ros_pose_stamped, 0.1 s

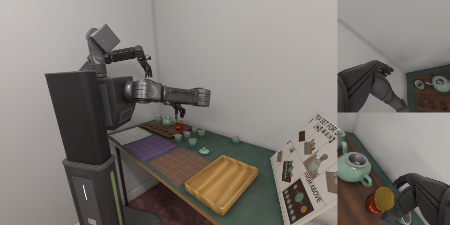R 536 -260 113, 0 1 -100, 96 -29 0, 71, tips 13 -3 105, 20 80 105, 6 81 105, -8 33 55, -18 33 50. L 568 -17 439, 0 0 -100, -100 0 0, 81, tips 13 10 103, 18 -89 104, 3 -90 105, -11 -90 102, -24 -88 86. Base. Camera -581 -550 483, 91 31 -27, 30 -95 -6
right_pose: {position: {x: 0.5363, y: -0.2600, z: 0.1132}, orientation: {x: -0.803, y: -0.596, z: -0.003, w: 0.002}}
right_gripper: {position: 0.0706}
right_thumb: {thumb_x: 0.0127, thumb_y: -0.0027, thumb_z: 0.1046}
right_index: {index_x: 0.0202, index_y: 0.0802, index_z: 0.1054}
right_middle: {middle_x: 0.0055, middle_y: 0.0806, middle_z: 0.1051}
right_ring: {ring_x: -0.0082, ring_y: 0.0335, ring_z: 0.0551}
right_little: {little_x: -0.0179, little_y: 0.0328, little_z: 0.0501}
left_pose: {position: {x: 0.5685, y: -0.0173, z: 0.4392}, orientation: {x: 0.707, y: -0.707, z: -0.002, w: 0.000}}
left_gripper: {position: 0.0806}
left_thumb: {thumb_x: 0.0127, thumb_y: 0.0103, thumb_z: 0.1033}
left_index: {index_x: 0.0177, index_y: -0.0891, index_z: 0.1042}
left_middle: {middle_x: 0.0034, middle_y: -0.0895, middle_z: 0.1052}
left_ring: {ring_x: -0.0105, ring_y: -0.0901, ring_z: 0.1021}
left_little: {little_x: -0.0237, little_y: -0.0879, little_z: 0.0857}
base: {forward: 0.0000, left: 0.0000, turn_left: 0.000}

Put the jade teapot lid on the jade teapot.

right_pose: {position: {x: 0.5106, y: -0.2835, z: 0.1122}, orientation: {x: -0.816, y: -0.578, z: 0.001, w: 0.000}}
right_gripper: {position: 0.0492}
right_thumb: {thumb_x: 0.0127, thumb_y: 0.0083, thumb_z: 0.1046}
right_index: {index_x: 0.0202, index_y: 0.0682, index_z: 0.1054}
right_middle: {middle_x: 0.0055, middle_y: 0.0686, middle_z: 0.1051}
right_little: {little_x: -0.0174, little_y: 0.0329, little_z: 0.0503}
left_pose: {position: {x: 0.5681, y: -0.0175, z: 0.4393}, orientation: {x: 0.707, y: -0.707, z: -0.001, w: -0.001}}
base: {forward: 0.0002, left: 0.0000, turn_left: 0.000}
